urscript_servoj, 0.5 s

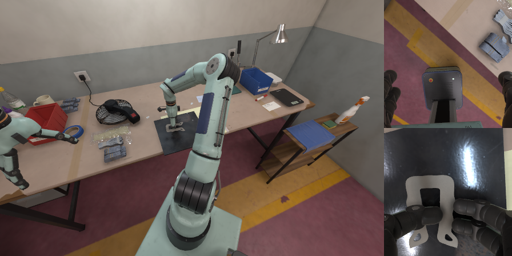R joints 87 29 53 104 -66 64 30, 387 -629 11, -1 2 -100, 50 -87 -2, 13, tips 0 -19 159, 15 16 160, -15 17 160. L joints -44 44 -9 66 -41 101 98, 565 -97 267, 0 0 -100, 0 -100 0, 152, tips 0 92 177, 15 -91 178, -15 -91 178. Torso joints 521. Camera 2 -73 706, 28 -61 -74, -91 -41 0
servoj([1.5248, 0.5046, 0.9266, 1.8105, -1.1434, 1.1248, 0.5266]) # right
rq_move(234) # right
set_thumb([0.000, -0.019, 0.159]) # right
set_index([0.015, 0.016, 0.160]) # right
set_middle([-0.015, 0.017, 0.160]) # right
servoj([-0.7654, 0.7602, -0.1561, 1.1444, -0.7140, 1.7549, 1.7073]) # left
rq_move(0) # left
set_thumb([0.000, 0.092, 0.177]) # left
set_index([0.015, -0.091, 0.178]) # left
set_middle([-0.015, -0.091, 0.178]) # left
set_torso([0.521])

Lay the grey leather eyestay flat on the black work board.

servoj([1.5661, 0.4266, 0.9565, 1.8914, -1.1479, 1.0089, 0.5693]) # right
set_middle([-0.015, 0.016, 0.160]) # right
